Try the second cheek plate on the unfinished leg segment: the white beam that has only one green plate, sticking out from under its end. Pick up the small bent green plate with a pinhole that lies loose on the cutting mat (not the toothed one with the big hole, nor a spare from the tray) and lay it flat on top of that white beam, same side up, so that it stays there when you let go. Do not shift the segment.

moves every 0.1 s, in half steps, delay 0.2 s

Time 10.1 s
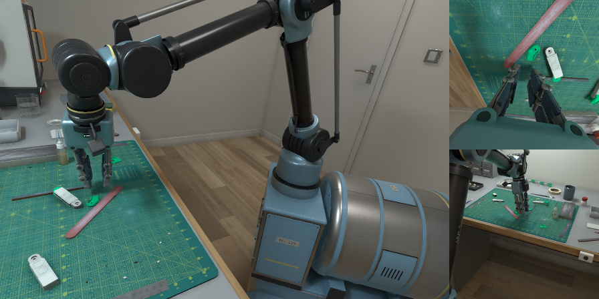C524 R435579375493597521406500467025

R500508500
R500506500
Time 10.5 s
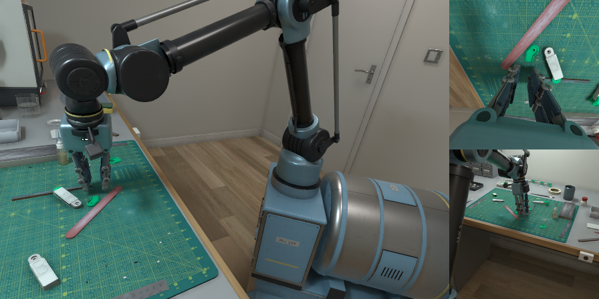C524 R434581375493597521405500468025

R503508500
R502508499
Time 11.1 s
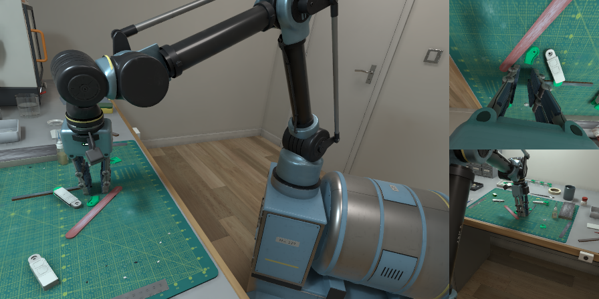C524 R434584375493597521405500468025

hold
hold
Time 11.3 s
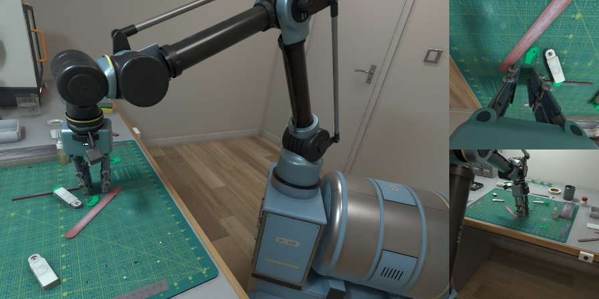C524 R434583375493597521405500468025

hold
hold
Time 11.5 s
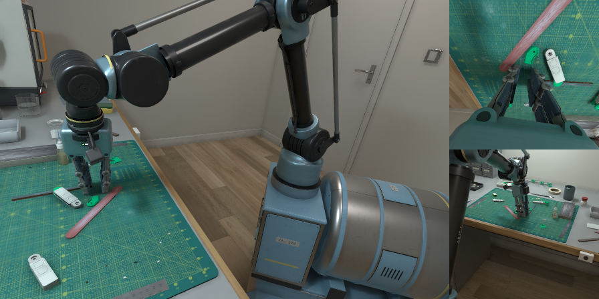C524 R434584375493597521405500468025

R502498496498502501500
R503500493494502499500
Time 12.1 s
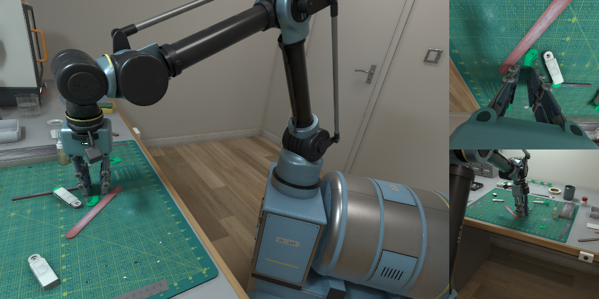C524 R434584374494598517405500468025

R507500485489500498500
R506500491492500499500
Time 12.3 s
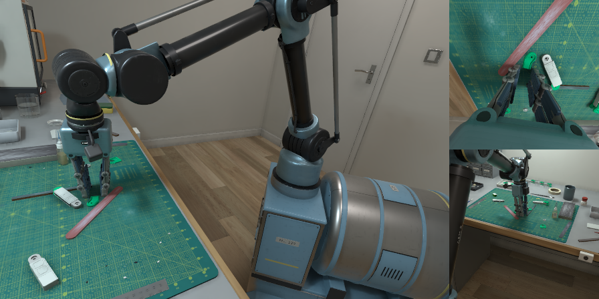C524 R435584372496599513405500468025

hold
hold
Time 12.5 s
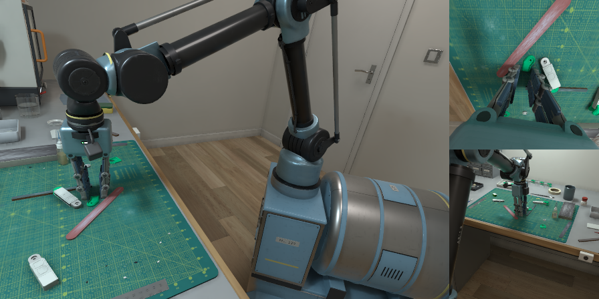C524 R435584371497600509405500468025

hold
R502500499500500500489
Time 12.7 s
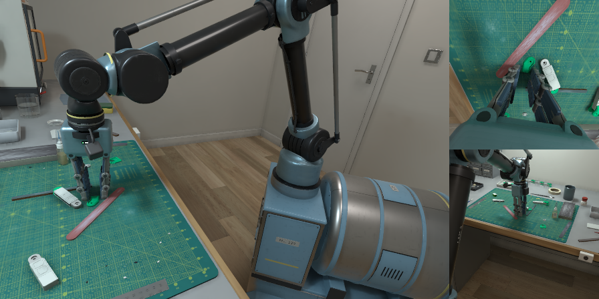C524 R436584371497600508405500468025

hold
hold
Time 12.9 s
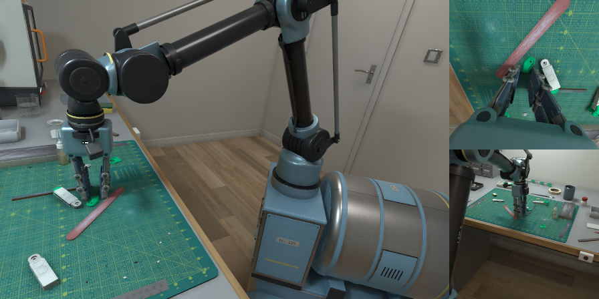C524 R436584371497600508405500468025

R502498499
hold
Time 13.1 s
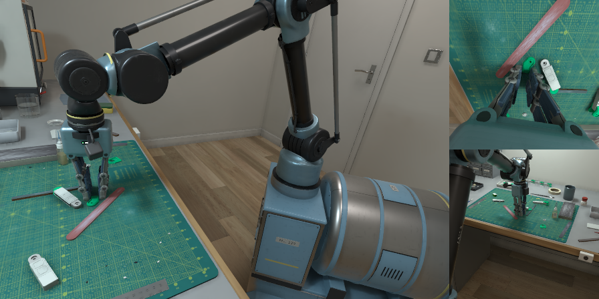C524 R436584371497600508405500468018

R502498499501500502495
hold
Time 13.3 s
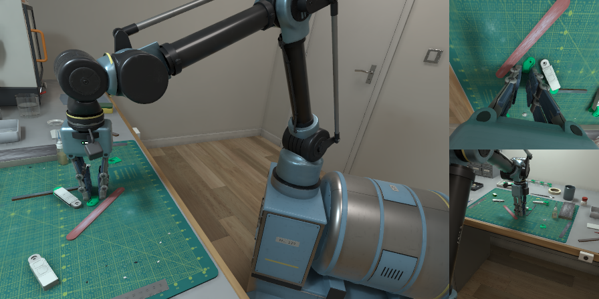C524 R436584371497600508405500468018

hold
hold
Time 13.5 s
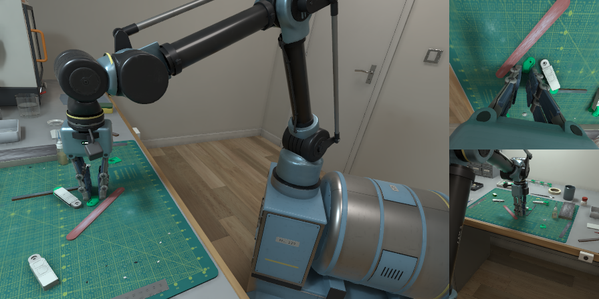C524 R436584371497600508405500468018

hold
hold
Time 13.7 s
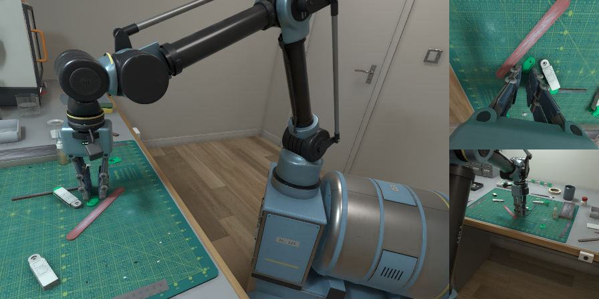C524 R436584371497600508405500468018

hold
hold
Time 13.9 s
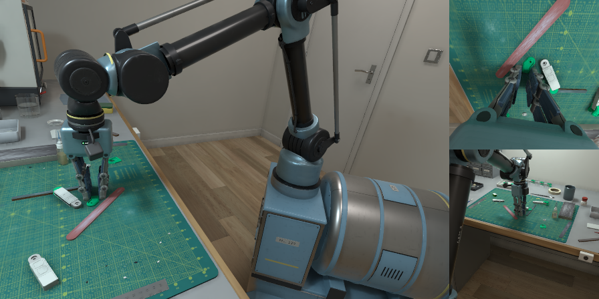C524 R436584371497600508405500468018

R502482499
R499466498500498500500
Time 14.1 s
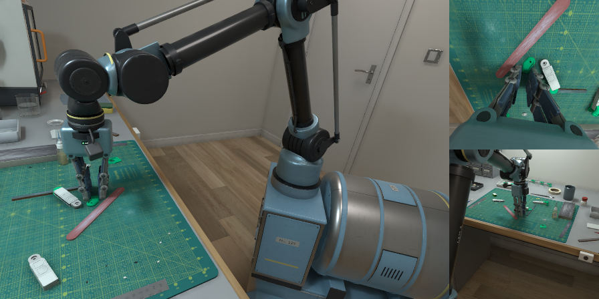C524 R436584371497600508405500468018

R488452496502488499500
R474450494504474499500
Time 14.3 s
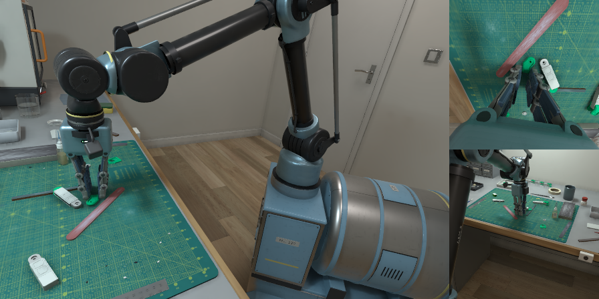C524 R435582371497600508405500468018

R461460491507454500500
R457478489511440502500
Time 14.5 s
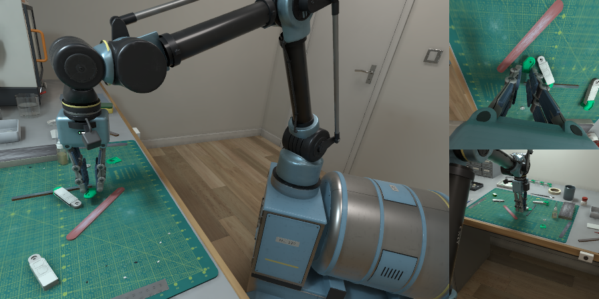C524 R434578370497600509407500463018

R456494487512436504500
R461498486512440504500
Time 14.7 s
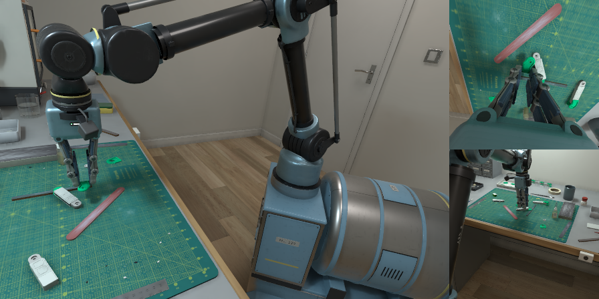C524 R429574369495599511415502447018

R465502488510448503500
R470506489508458504500
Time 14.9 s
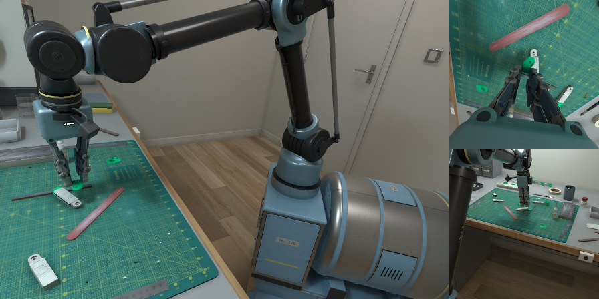C524 R425574368492599514429504430018

R478510493505470504500
R487512495502482503500
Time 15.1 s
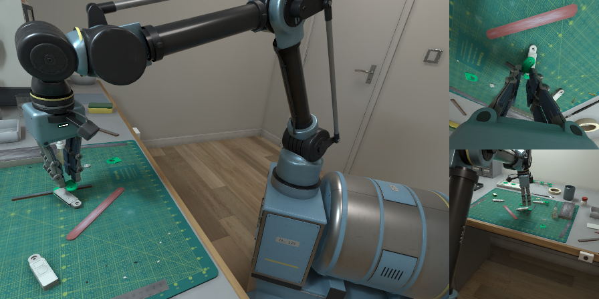C524 R421574367488598515442506419018

R494506499
R499500498500498500500
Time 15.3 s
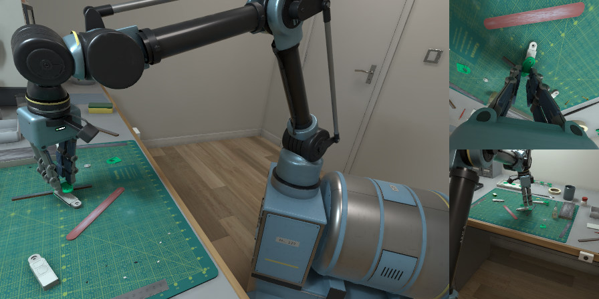C524 R419576366486598516450506414018

R502498499
hold
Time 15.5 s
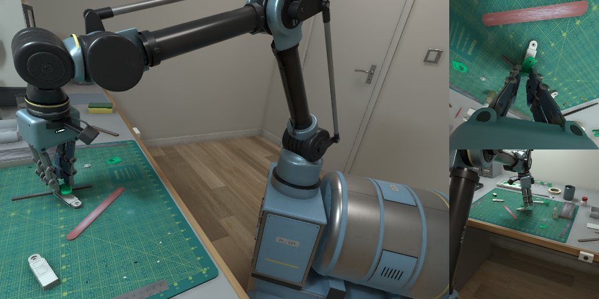C524 R419576366485598515451506413018

hold
R503500500
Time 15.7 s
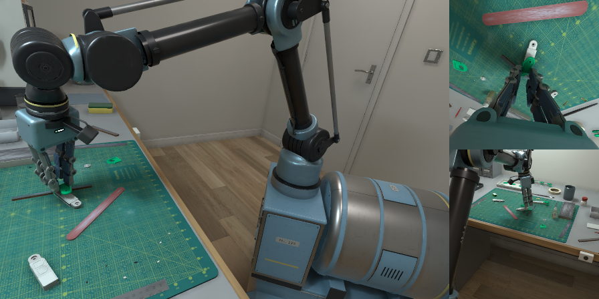C524 R418576366485598515452506413018

R501504502
R500506500
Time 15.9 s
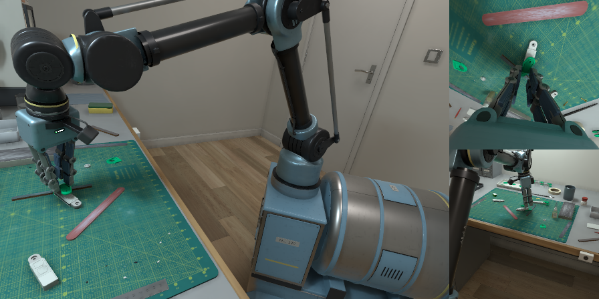C524 R419576366485598515452506413018

R500508500
R502508499
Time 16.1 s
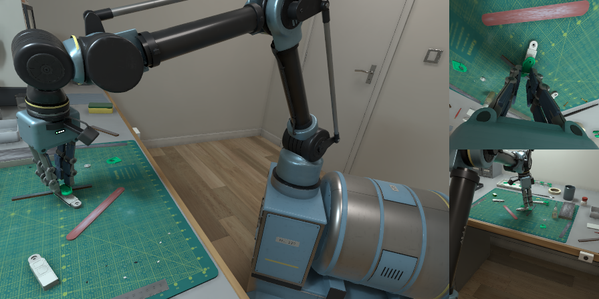C524 R418577366485598515451506413018

R502508499
R502506499
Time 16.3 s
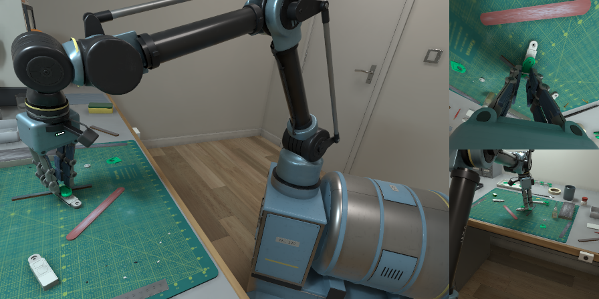C524 R418578366485598515451506413018

R502506499
R502506499
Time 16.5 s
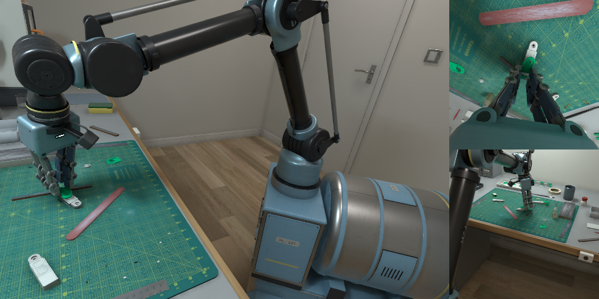C524 R418579366485598515451506413018

R502498499
hold
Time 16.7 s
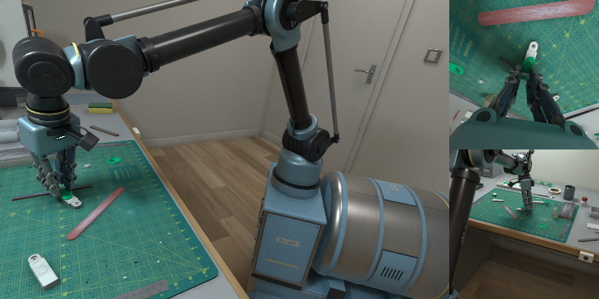C524 R418580366485598515451506413018

hold
hold
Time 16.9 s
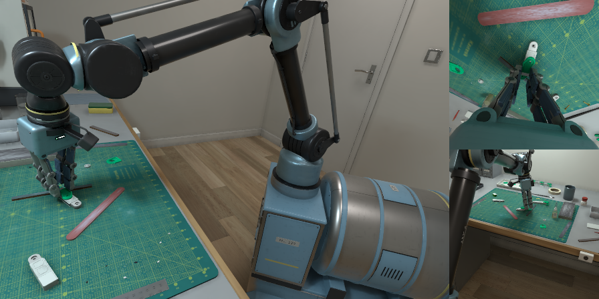C524 R418580366486598515451506413018

hold
hold
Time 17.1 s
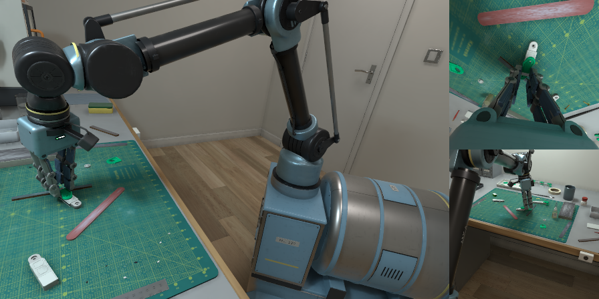C524 R418580366485598515451506413018

R503498500500500500514
hold
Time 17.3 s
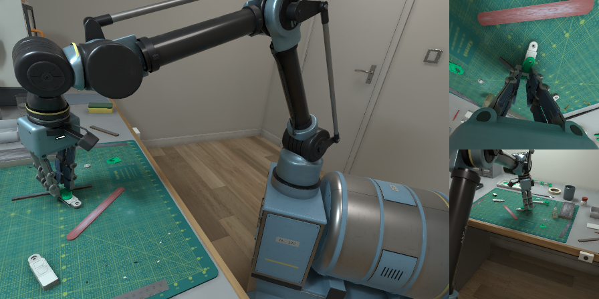C524 R418580366485598515451506413018

R502498499501500502500
hold
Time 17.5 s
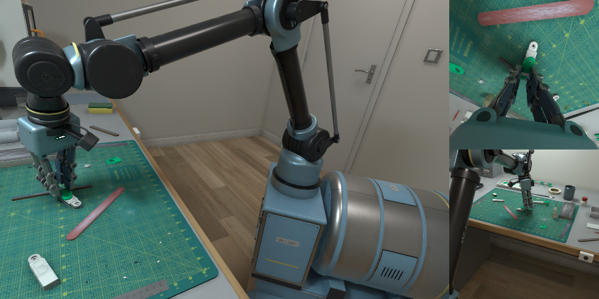C524 R418580366486598515451506413024

hold
R503488500
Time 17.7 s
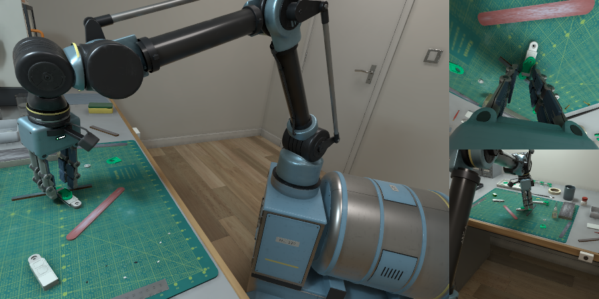C524 R418580366485598515451506413032

R503474500500500500508
R504452502
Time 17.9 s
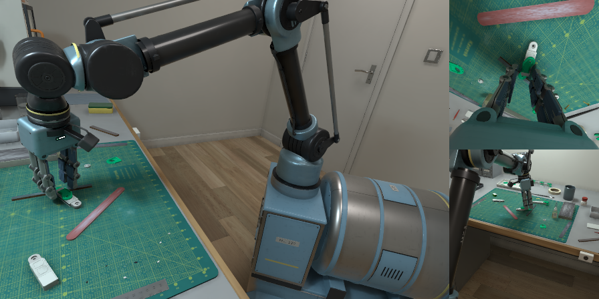C524 R418580366485598516451506413032

R507434503500500500512
R512424506
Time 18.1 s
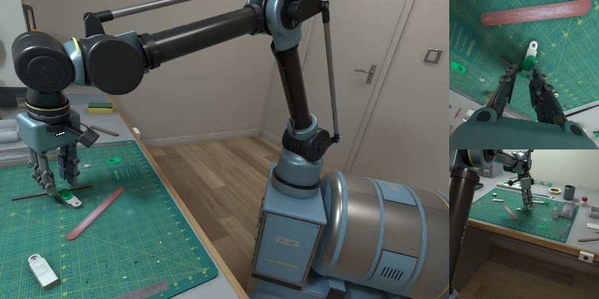C524 R418577366485598516451506413038

R516424508
R518434512
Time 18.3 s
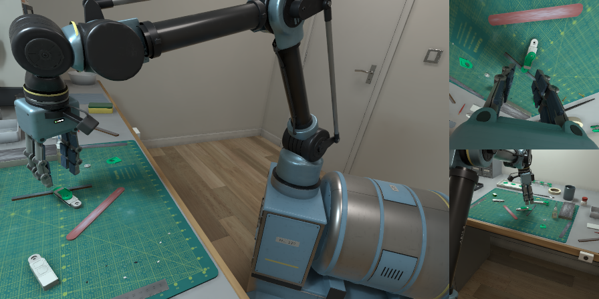C524 R419570367485598516451507413045

R520444510
R516460508
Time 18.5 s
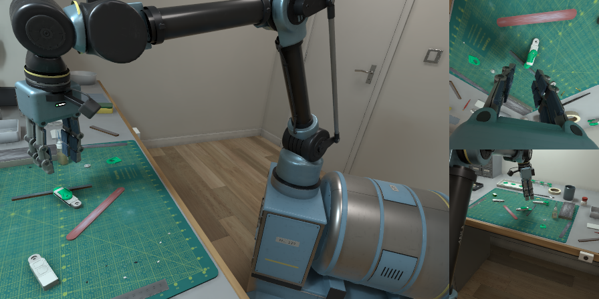C524 R421562368485598516451507413045

R515472507
R509484506
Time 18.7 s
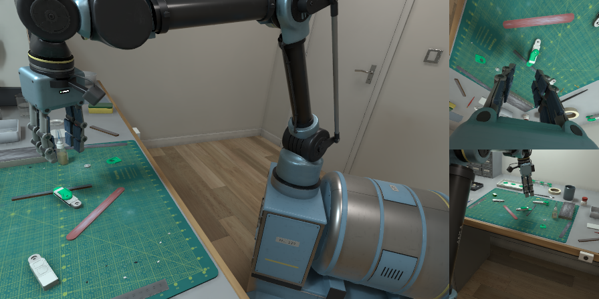C524 R422557369485598515451506413045

R506492501
hold
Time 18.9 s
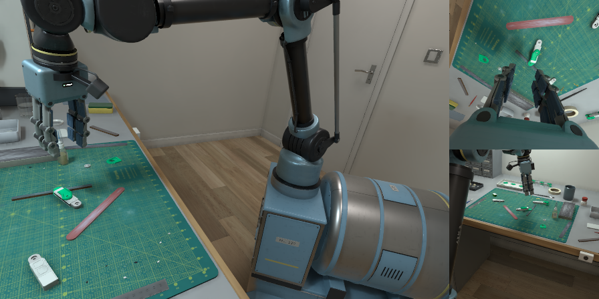C524 R423555369485598515451506413045

hold
hold
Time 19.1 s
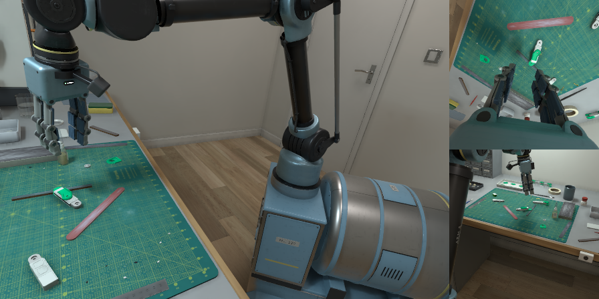C524 R424555370485598515451506413045

hold
hold
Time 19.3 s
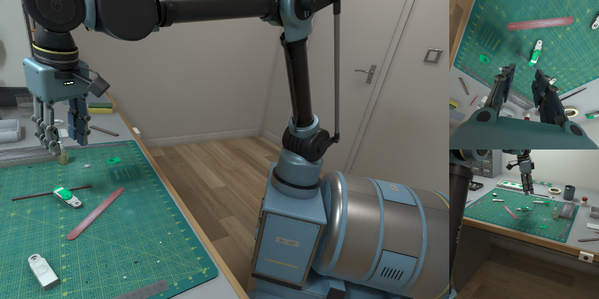C524 R424555370485598516451506413045

hold
hold
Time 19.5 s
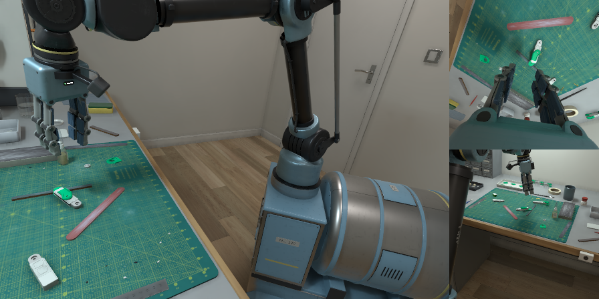C524 R424555370485598516451506413045

hold
hold
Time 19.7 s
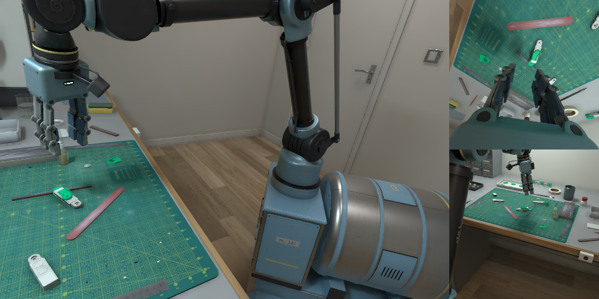C524 R424555370485598516451506413045

hold
hold
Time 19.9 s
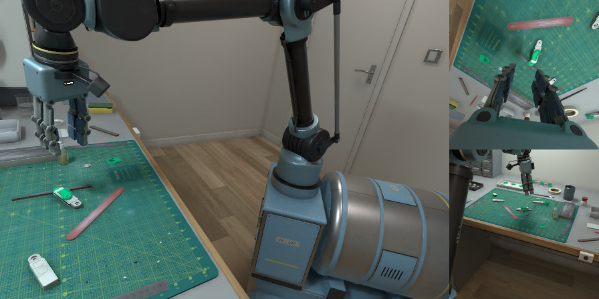C524 R424555370485598516451506413045

hold
hold
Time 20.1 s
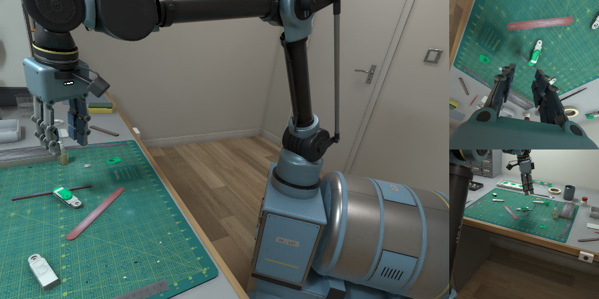C524 R424555370485598516451506413045

hold
hold
